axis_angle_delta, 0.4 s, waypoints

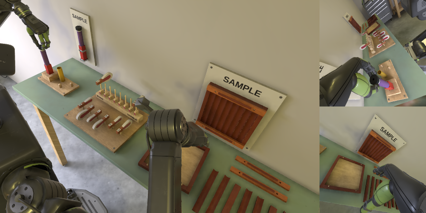R 403 -335 258, 0 -1 -100, 100 0 0, 96, tips 15 -12 123, 21 106 124, 4 106 125, -13 107 122, -28 104 102. L 322 535 206, 0 0 -100, -40 92 0, 25, tips 14 -26 124, 24 -66 125, 6 -67 126, -10 -43 56, -22 -42 51. Base. Camera 83 -521 772, 53 49 -70, 74 -67 9

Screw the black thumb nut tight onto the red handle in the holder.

right position: 0.0 0.0 0.0; rotation: 0.35 -0.94 0.04 0.1
left position: 0.0 -0.1 0.0; rotation: 0.01 0.00 1.00 17.3; gripper: 3.9; thumb: 0.0 0.8 0.0; index: 0.0 -0.8 0.1; middle: 0.0 -0.9 0.0; ring: 0.0 0.2 0.2; little: 0.0 0.1 0.2
base: 0.0 0.0 0.0
